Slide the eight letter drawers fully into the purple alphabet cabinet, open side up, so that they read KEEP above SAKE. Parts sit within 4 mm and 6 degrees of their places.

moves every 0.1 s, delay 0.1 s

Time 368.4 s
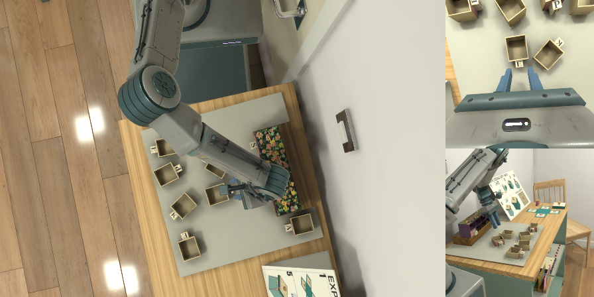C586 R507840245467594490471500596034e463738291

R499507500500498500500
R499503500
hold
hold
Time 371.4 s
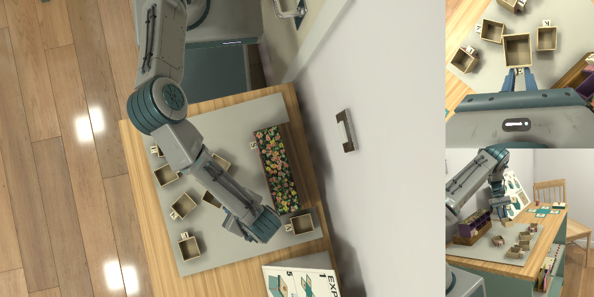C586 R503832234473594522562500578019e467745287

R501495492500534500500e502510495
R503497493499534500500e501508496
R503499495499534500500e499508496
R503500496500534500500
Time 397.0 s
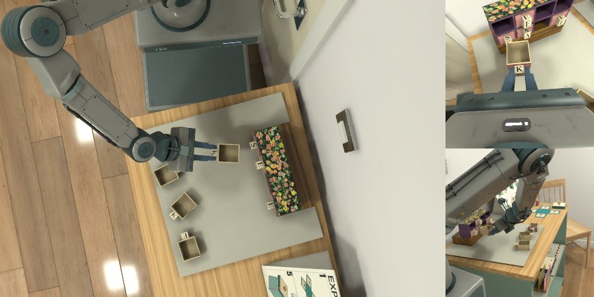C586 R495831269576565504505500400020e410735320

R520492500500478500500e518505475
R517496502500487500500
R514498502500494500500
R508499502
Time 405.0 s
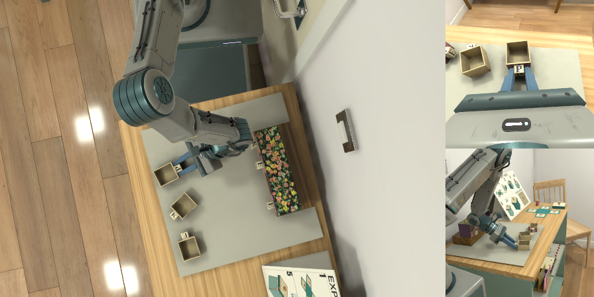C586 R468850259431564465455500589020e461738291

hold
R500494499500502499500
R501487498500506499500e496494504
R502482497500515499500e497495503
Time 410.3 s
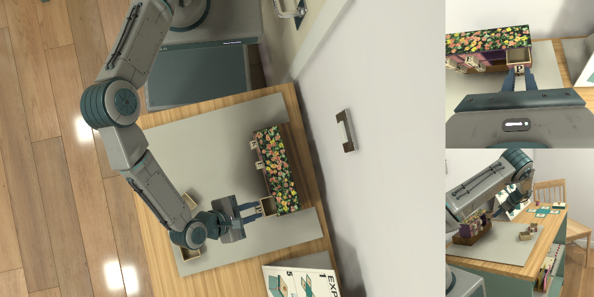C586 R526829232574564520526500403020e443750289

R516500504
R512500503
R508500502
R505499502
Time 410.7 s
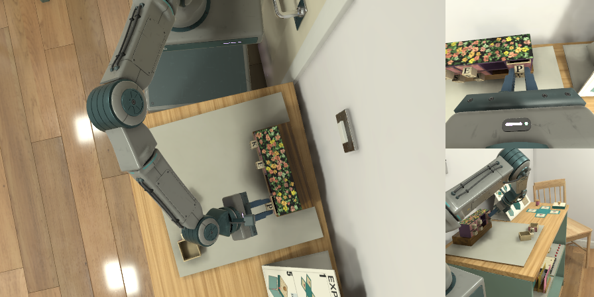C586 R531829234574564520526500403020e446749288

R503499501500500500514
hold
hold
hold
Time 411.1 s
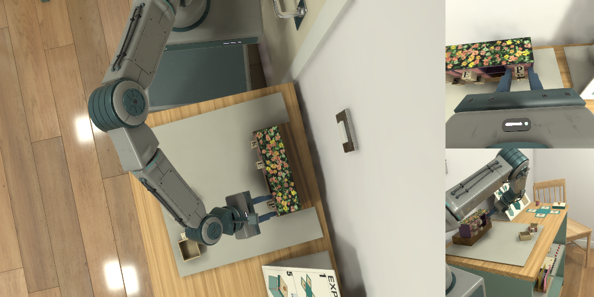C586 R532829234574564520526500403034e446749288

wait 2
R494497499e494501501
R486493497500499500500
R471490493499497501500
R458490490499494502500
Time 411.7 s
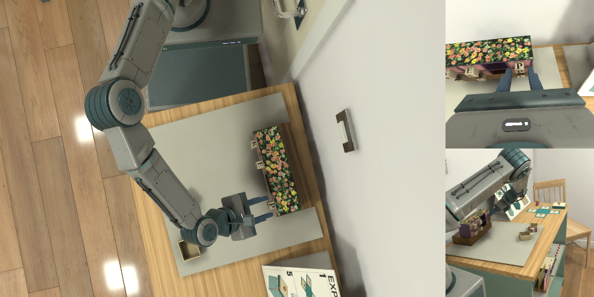C586 R526826233573565521528500404034e443749289

R448496490499490503500
R444504490499486505500
R442512491499486505500
R441515492498488505500e490522495
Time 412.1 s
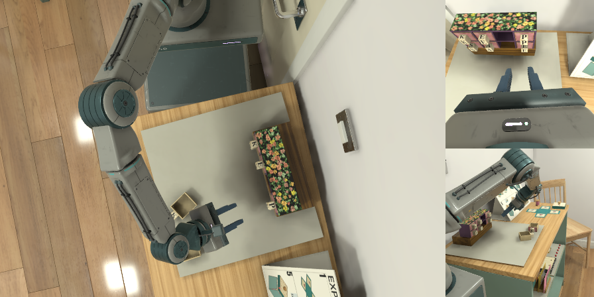C586 R503827228565569531543500410034e440753288

R439516493498492505500
R440515493498494505500
R442516494497491506500
R446517495496487507500
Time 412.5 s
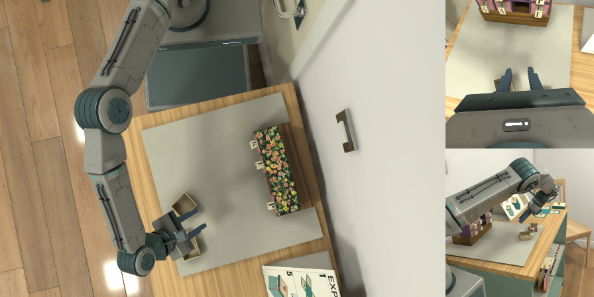C586 R478834225556575536554500416034e436761287

R456516497495486507500
R467515499496487506500
R480513500497490504500
R490511500498494503500
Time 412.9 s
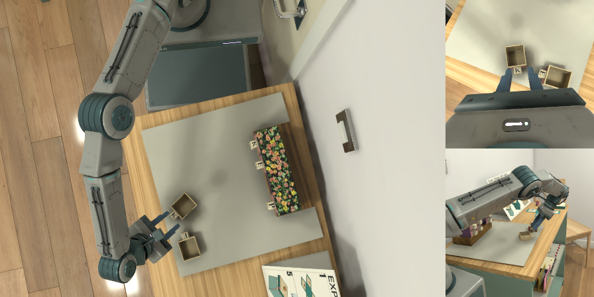C586 R463840224543581540568500426034e437767285

R497506500
hold
R500500500500499500500
hold
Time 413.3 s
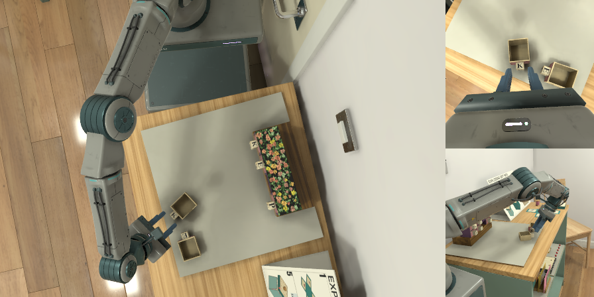C586 R462842224541582540570500428034e437767285

hold
R502507502
R505513503500501500497
R506517504
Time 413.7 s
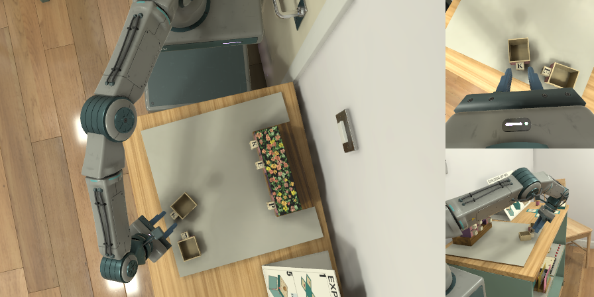C586 R463844224541582540570500428032e437768284

R506517505
R504513505500500500497e495503501
R503508503
R501503501499500500497
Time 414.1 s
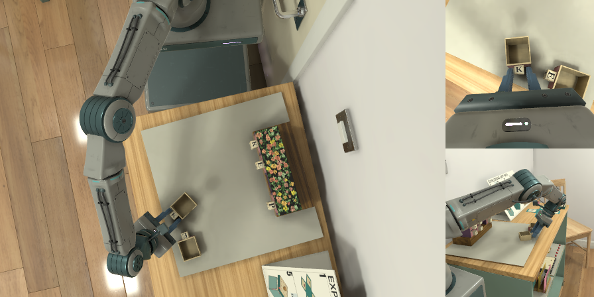C586 R465850226541582540569500428025e436769285

hold
R500499500500500500497
hold
R500500500500500500497
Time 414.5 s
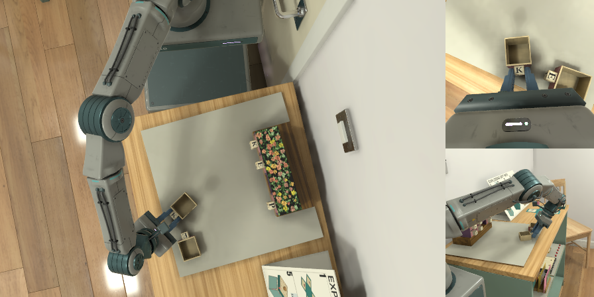C586 R465850226541582540569500428020e436769285

hold
hold
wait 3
R502493501
R506486503500501500500
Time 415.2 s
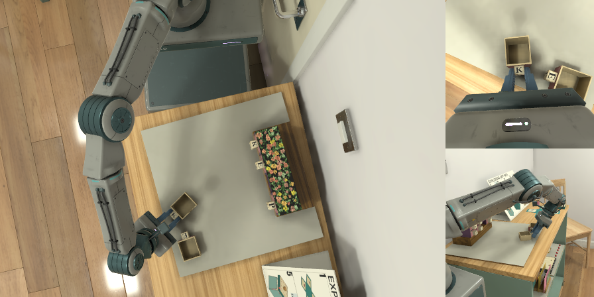C586 R466848226541582539569500428020e435768285

R519483509500505500500
R534487515501509499500
R548492520501513499500
R556496522500516500500e501467513
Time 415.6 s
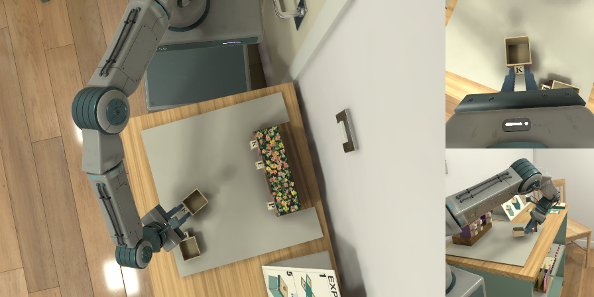C586 R478844232546581535560500420020e435756289

R559494522500519500500
R557490519499521500500
R550488515499519500500
R542489511500516500500
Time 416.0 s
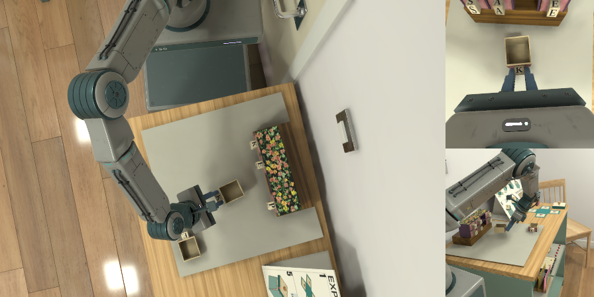C586 R503840241554582519534500406020e439742294

R530492507500510500500
R520496504500505500500
R509498502
hold
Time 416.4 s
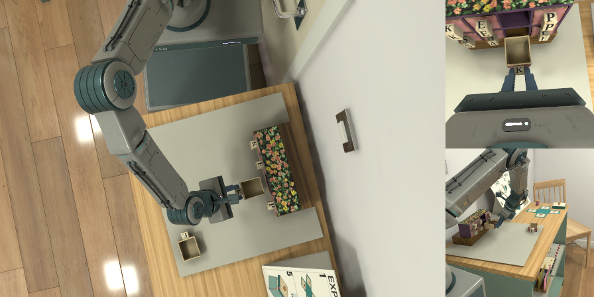C586 R510838243555582516527500404020e443738295

hold
R500500500
R501500500
R502500500
R503499501
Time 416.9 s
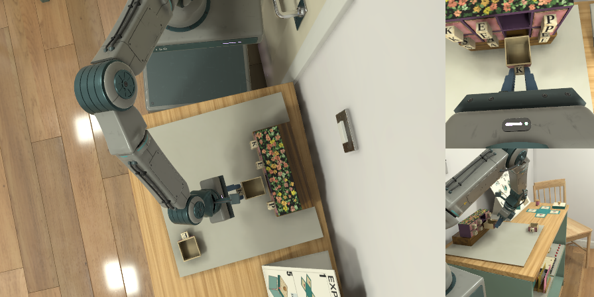C586 R511838243555582516527500404020e443738295

R505499501
R507500502
R508500502
R507500502
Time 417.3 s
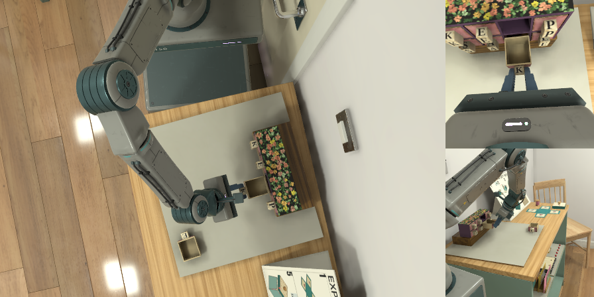C586 R514838244555582516527500404020e444737295

R506500502
R505500501
hold
hold
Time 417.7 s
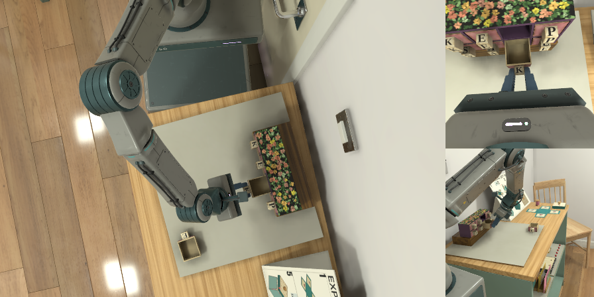C586 R515838244555582516527500404020e445737295

hold
R506500502
R512500504e503501498
R518500505
R519500505
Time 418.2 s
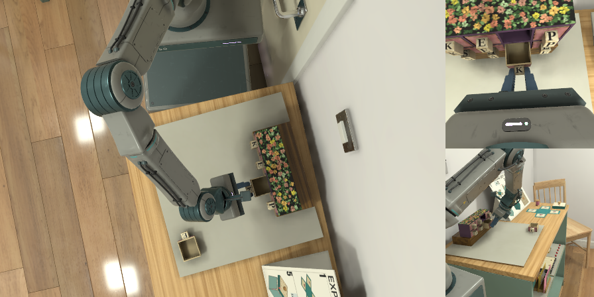C586 R519838245555582516527500404020e447737294

R518500505
R515500504
R511500503
R508500502
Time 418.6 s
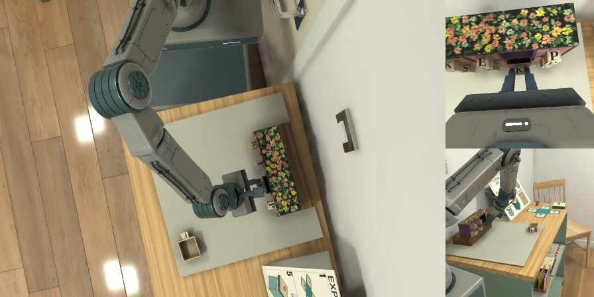C586 R526838247555582516527500404020e451737294

R505499501
R502499500500501500514
R501500500
hold
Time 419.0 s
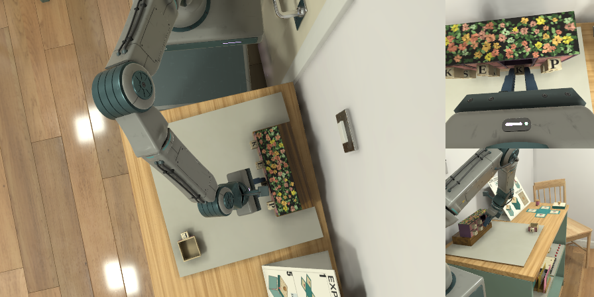C586 R528838247555582515526500404034e451736294

hold
hold
hold
R492498499500500499500
R483498497501502497500
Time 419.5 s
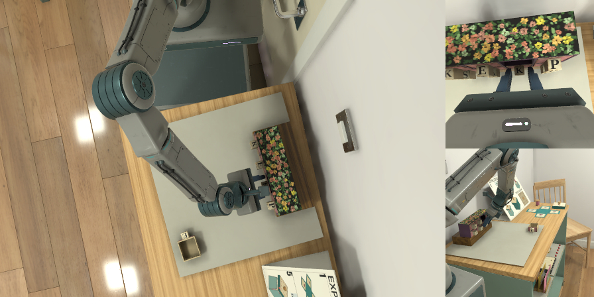C586 R526838247556582515526500403034e451737294

R471505493501509493500
R462512490502516490500
R457513488501523490500e447517513
R457510486500528491500
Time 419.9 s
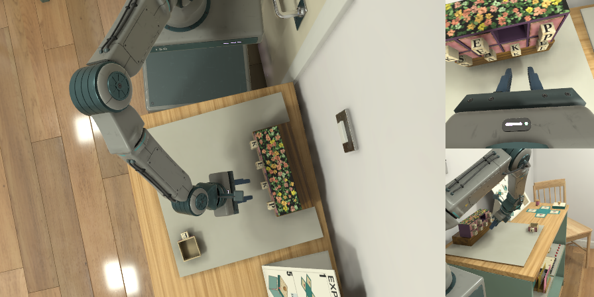C586 R512842243567574504505500400034e434742297

R459505485499530493500
R460502483499531495500
R462499481498531496500
R464497481498532496500
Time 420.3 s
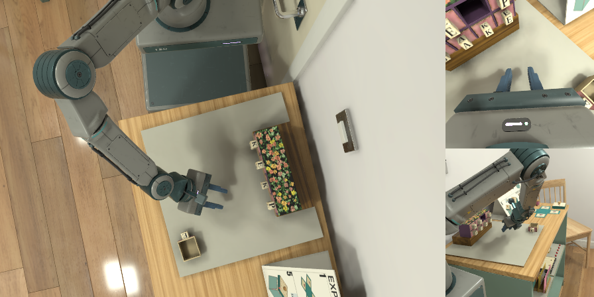C586 R494843234566568468457500410034e417744306

R465496480497532496500
R466496480496532496500
R468496479496532496500
R469496478496532497500e474530512
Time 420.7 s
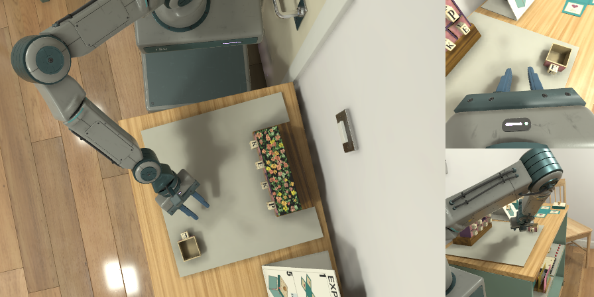C586 R481841227551563441424500435034e403752314

R474497479495528498500e481529506
R479498482495523498500
R486500487496516498500
R492502491498510499500
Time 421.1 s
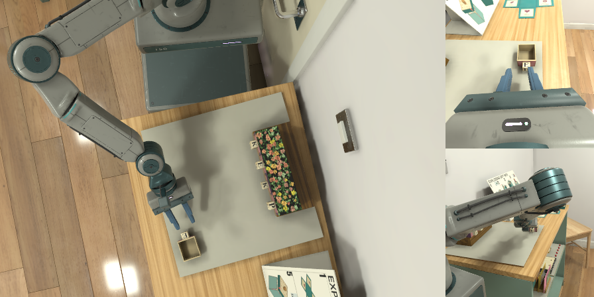C586 R472841219529558424406501465034e397763315

R497502495499505500500
hold
hold
hold
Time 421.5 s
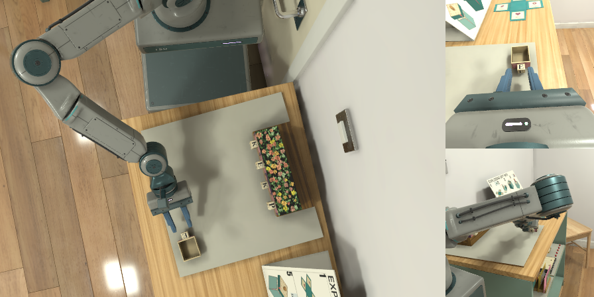C586 R471841218527557422405500468034e397765315

R500506495
R500513490500501501497
R502518488
R504517489500500500497
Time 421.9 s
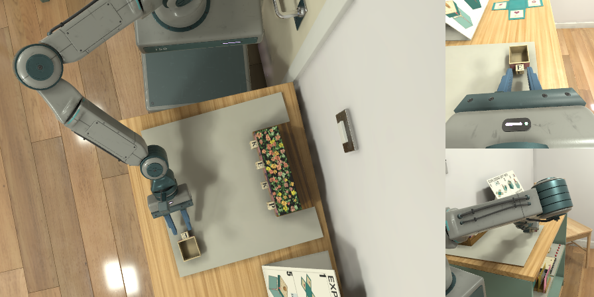C586 R472845215526558422405500468031e398769312

R503512491
R502508494500500500497
hold
R500501499500500500497
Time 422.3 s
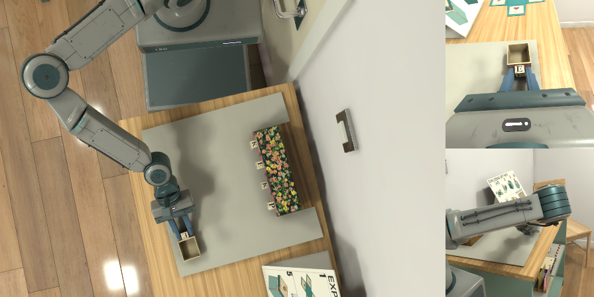C586 R473849212526557422405500468021e399773309

hold
R500500500500500500497
hold
hold
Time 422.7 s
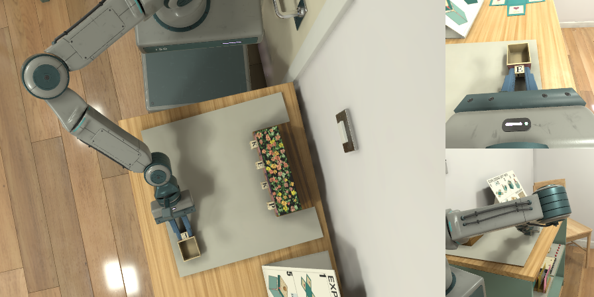C586 R473849212526557422405500468020e399773309

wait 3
R500493501500499500500
R502486503500496500500
R506480507500487500500
R511479512500478500500
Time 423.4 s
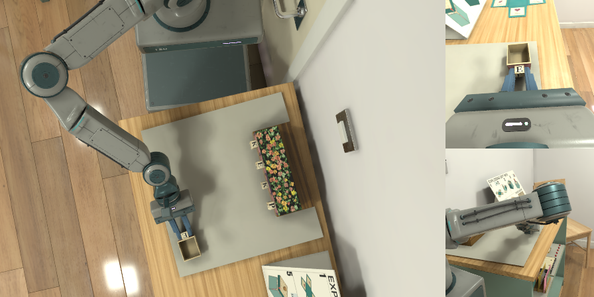C586 R474844214532557425408500460020e399767311

R514482516500472500500
R517486519500468500500
R520488521500467500500
R523488522501467500500
